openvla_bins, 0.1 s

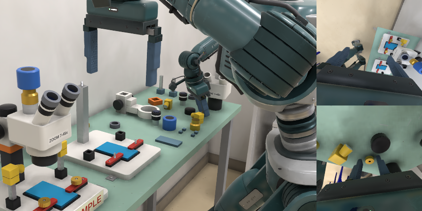R 170 19 1515, 29 86 43, -30 -34 89, 41. L -64 -57 691, -5 93 35, -87 -21 44, 110. Base. Camera 541, 4 -94 -35

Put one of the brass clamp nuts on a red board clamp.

128 128 128 128 128 128 94 128 128 128 128 128 128 255 128 128 128
